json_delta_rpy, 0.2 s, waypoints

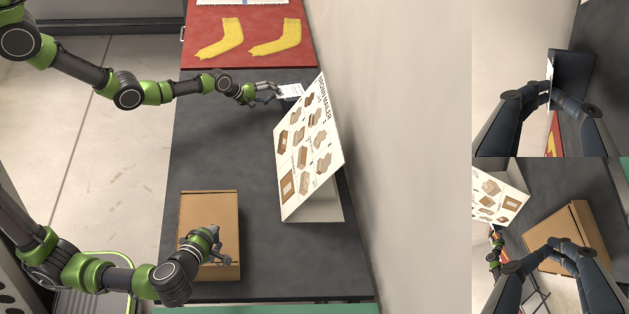R 597 -218 154, 29 60 -74, -32 -67 -67, 0, tips 0 -4 145, 12 4 147, -12 4 146. L 832 505 75, 98 18 -9, -9 -2 -100, 0, tips 0 5 143, 12 -7 146, -12 -7 146. Base. Camera 634 -901 1151, 2 70 -71, 100 -4 -1

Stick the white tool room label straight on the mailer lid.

{"right": {"position": {"x": 0.1, "y": -0.1, "z": -0.1}, "rotation": {"roll": -0.1, "pitch": 0.0, "yaw": 0.0}, "thumb": {"thumb_x": 0.0, "thumb_y": 0.4, "thumb_z": -0.4}, "index": {"index_x": 0.0, "index_y": -1.6, "index_z": -0.6}, "middle": {"middle_x": 0.0, "middle_y": -1.7, "middle_z": -1.0}}, "left": {"position": {"x": -7.4, "y": -1.7, "z": 3.8}, "rotation": {"roll": -0.2, "pitch": 1.5, "yaw": 0.0}, "thumb": {"thumb_x": 0.0, "thumb_y": -19.2, "thumb_z": -12.3}, "index": {"index_x": 0.0, "index_y": 17.8, "index_z": -9.0}, "middle": {"middle_x": 0.0, "middle_y": 18.0, "middle_z": -9.2}}, "base": {"forward": 0.0, "left": 0.1, "turn_left": 0.0}}
